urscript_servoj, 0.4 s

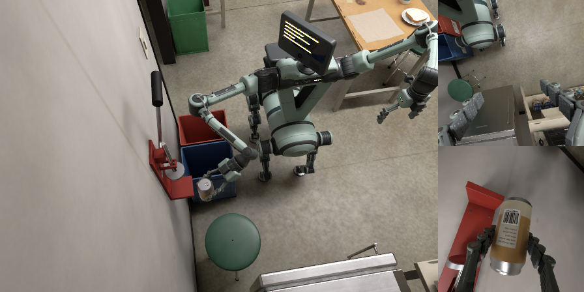R joints 112 71 -106 107 -142 104 -85, 567 -563 944, 30 -82 -49, 94 34 0, 63. L joints 158 35 -129 86 -40 103 -142, 467 215 1115, 0 0 -100, 0 100 0, 116. Torso joints 241. Camera 1014 -516 2095, -49 3 -87, 15 99 -5
servoj([1.9601, 1.2388, -1.8536, 1.8600, -2.4869, 1.8153, -1.4853]) # right
rq_move(117) # right
servoj([2.7607, 0.6154, -2.2571, 1.5058, -0.6991, 1.8008, -2.4870]) # left
rq_move(0) # left
set_torso([0.241])

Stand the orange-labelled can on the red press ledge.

servoj([1.9808, 1.4444, -1.8419, 1.9567, -2.5459, 1.7628, -1.5849]) # right
rq_move(130) # right
